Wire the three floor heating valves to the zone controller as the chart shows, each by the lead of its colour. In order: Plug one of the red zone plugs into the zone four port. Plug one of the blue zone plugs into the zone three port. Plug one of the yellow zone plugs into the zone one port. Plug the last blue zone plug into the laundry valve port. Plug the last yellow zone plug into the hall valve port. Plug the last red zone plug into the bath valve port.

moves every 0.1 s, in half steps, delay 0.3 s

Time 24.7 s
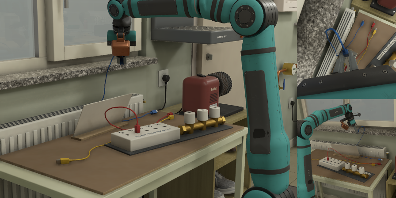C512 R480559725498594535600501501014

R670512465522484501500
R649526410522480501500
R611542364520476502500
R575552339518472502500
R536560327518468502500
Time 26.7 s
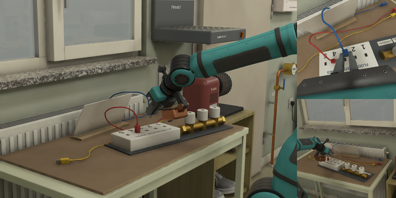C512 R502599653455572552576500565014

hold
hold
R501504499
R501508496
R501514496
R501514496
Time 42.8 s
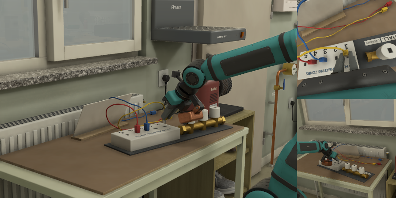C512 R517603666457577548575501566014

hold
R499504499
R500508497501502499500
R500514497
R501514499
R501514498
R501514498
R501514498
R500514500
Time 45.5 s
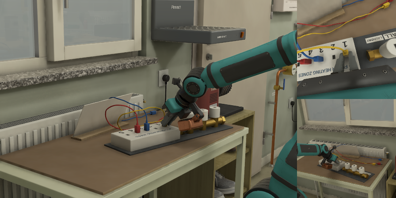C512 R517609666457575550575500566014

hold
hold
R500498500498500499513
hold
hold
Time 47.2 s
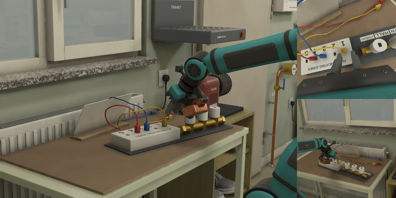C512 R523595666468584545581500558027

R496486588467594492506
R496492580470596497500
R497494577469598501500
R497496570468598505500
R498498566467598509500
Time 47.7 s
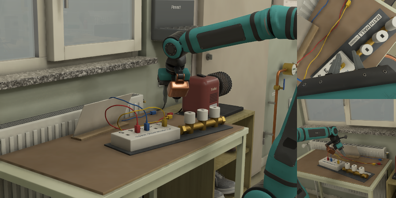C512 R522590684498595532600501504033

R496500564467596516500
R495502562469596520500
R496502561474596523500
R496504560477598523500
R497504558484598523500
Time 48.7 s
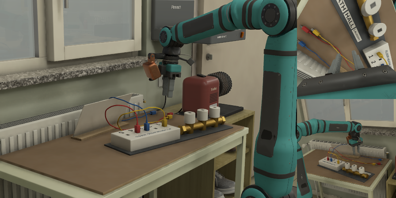C512 R520592709489599497527500404033

R494508558506602520500
R493510557509602519500
R493512558512602520500
R492512558517600519500
R492512559520600518500
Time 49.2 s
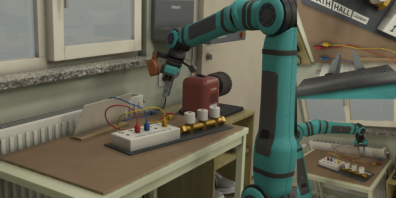C512 R519594721476597510460500408033

R491512559524598517500
R489512558527592515500
R489512558528586512500
R488510557529582509500
R487512557532580506500
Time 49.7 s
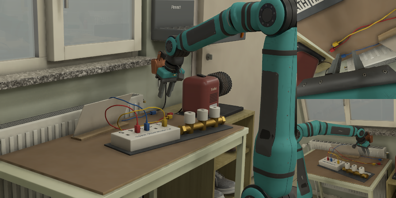C512 R518597733481591537411500454033

R484512560532580502500
R480514568535580499500
R475518575534580495500
R465522584534578494500
R458530583531570493500
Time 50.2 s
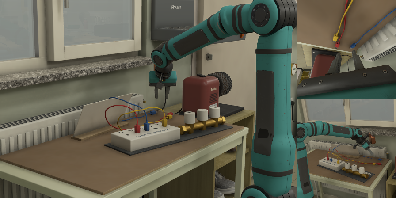C512 R515600745504581558400501507033

R457542568523552493500
R465550546515534494500
R478544524
R490530510
hold
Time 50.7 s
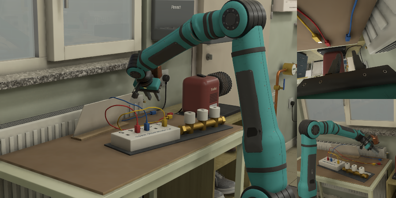C512 R508607759534569563412500548033

hold
hold
hold
hold
hold
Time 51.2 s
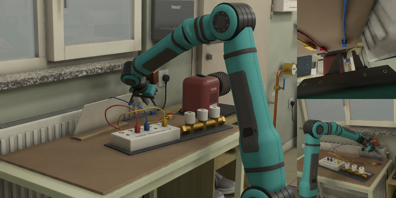C512 R506611761537568563414500550033

R501496497
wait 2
R503504498500502500500
R505514501500504500500
R507528505500506500500
R509536507502508499500
R508538505
R507534503
R503526501500502500500
R502514499
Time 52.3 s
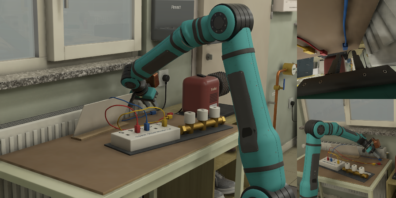C512 R507616762539568562415500553033

R502506499
hold
R501498497500500500467
R501498497
hold
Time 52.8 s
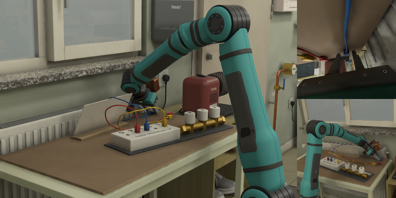C512 R508620762540568562416500554033

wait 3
R501488497497500502500
R502474496492500505500
R509444492480502513500
R516414488469504522500
R520384480456508531500
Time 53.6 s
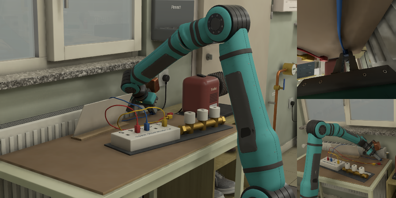C512 R508620762540569561416500554014

R526368474449508536500
R525354466446508538500
R524348461448508538500
R527342454452508536500
R530340449453508534500
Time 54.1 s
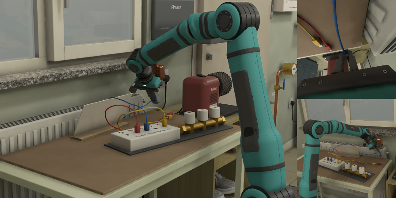C512 R511602760529587541418500557014

R540342440455508533500
R551346434457508533500
R565356424459510532500
R575364415461510531500
R589380403461512531500
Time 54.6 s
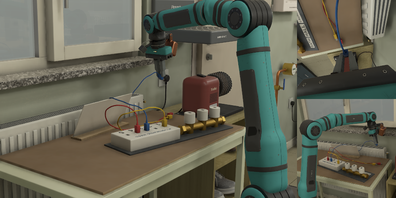C512 R517572751507599510421500562014

R596398394462512532500
R603428380464512531500
R604458370464512532500
R594502360466512531500
R579538354465512530500
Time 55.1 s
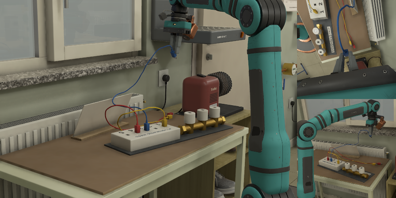C512 R532548734485598485426499567014

R551578355467510529500
R524606360470508527500
R499630371474506525500
R481642383478506520500
R474648402482504519500
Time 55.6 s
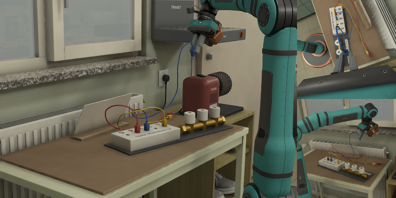C512 R548552707463586466431499573014

R472648421486504515500
R477630445
R485608463495502506500
R492572479
R498544490
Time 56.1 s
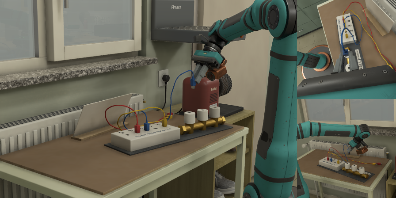C512 R544579687450575456434500575014

hold
hold
hold
hold
R500504497
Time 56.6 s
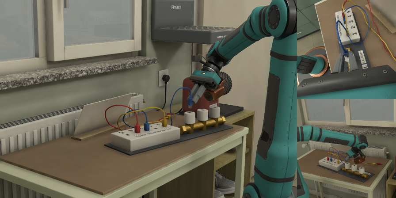C512 R542592684449573455434500575014

R498510499
R498516499
R500518500
R500516500
R501516499
R501514499
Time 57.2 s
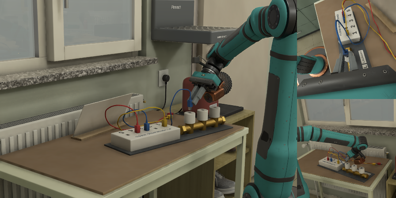C512 R542594684449573455434500575014

R501514499
R501514498
R501514498
hold
R500508497
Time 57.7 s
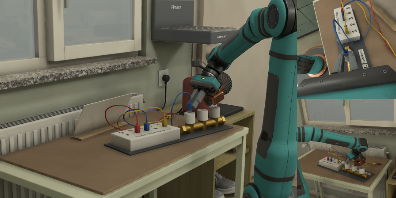C512 R542597684448573455434500575014

R500508497
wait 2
R500512497
R498518496
R497522495
R497524495
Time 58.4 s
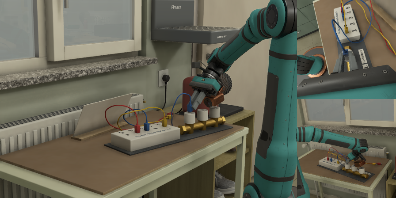C512 R542598684448573455434500575014

hold
hold
R498510496503498497500
R500502497
R500498497
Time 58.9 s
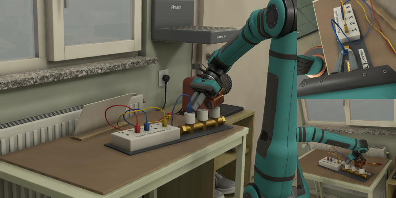C512 R542599684448572455434500575014

R501496499
hold
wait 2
R501496499500500500513
hold
hold
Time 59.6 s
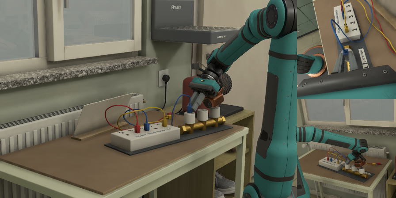C512 R542599684449573455433500575014

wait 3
R506490503501500499500
R512480508504500496500
R525462520516500485500
R536446529528500472500
R540436536543500458500
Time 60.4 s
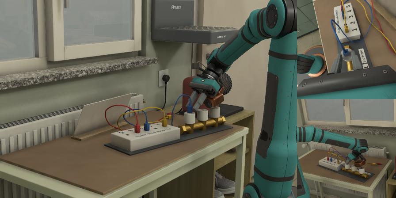C512 R542598685450573455433500575027

R538438539552502448500
R517462550558502442500
R495492563560502439500
R472516580560502441500
R457528593560500444494
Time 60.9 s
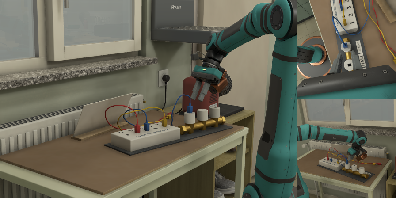C512 R549589691468591473434499575027

R449532602559498451500
R445536607557494454500
R445536606557494454500
R446538603556492451500
R447538599558494450500
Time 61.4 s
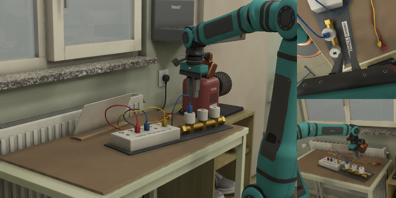C512 R543592707506599511433495574021

R448540597557494450500
R449546596553496454500
R449550594547498460500
R455554581535500470500
R465552565523500481500
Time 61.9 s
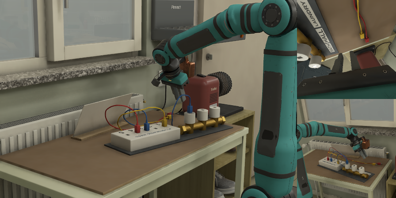C512 R533600727535582546428492569021

R477542540
R489528521
R495514507
hold
hold
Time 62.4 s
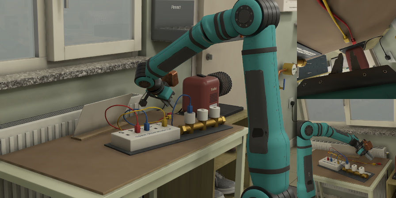C512 R526610741547564560426491567021

hold
hold
R503506500504498502506
R504516502508496503500
R504528504512492505500
R504534504514492504500
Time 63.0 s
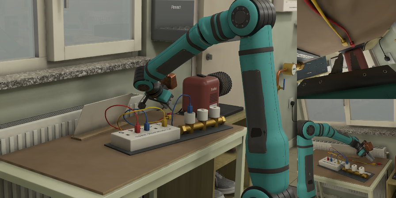C512 R525611742547564561426491567022

R501536504513492502500
R500534503510494502500
R500524503
R500514500
R500506500
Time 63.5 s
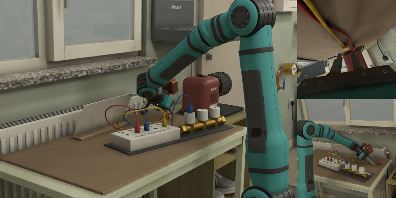C512 R526617743543560567424485563027

hold
hold
R502498499500500500473
hold
hold
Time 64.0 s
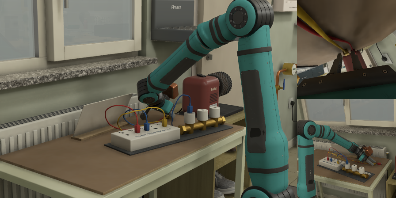C512 R526620743542559569423483562027

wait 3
R503486495
R507474489498500501500
R519448472487498510500
R531428455474496518500
R542420441454492532500
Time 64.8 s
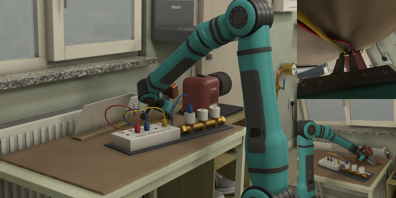C512 R526620743542559569423483562014

R546424432440490540500
R546432429431488548500
R544436428428490551500
R545436425425494551500
R546434421427500550500
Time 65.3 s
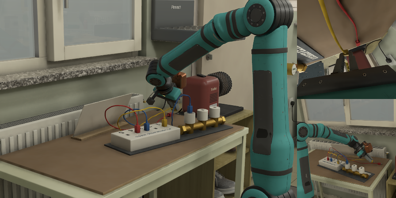C512 R533607734529580553423486563014

R549434415426506549500
R551436412428510548500
R554442410429510550500
R556450410430510551500
R556464409434510553500
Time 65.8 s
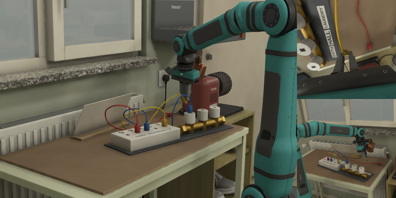C512 R542595719497600509426492567014

R555480411439510550500
R546504423454508539500
R538524438467504527500
R525532460481502515500
R514528478
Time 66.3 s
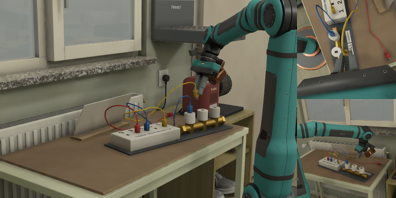C512 R552588703463588469433498574014

R506516490
hold
hold
hold
hold
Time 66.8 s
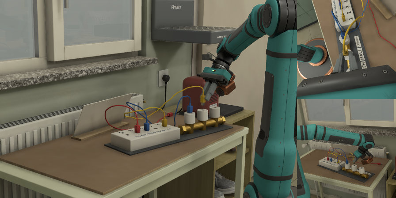C512 R556593696455580460434500575014

R500504497
R498510496
R498516496
R498518496
R500516497501500498500
R500514497
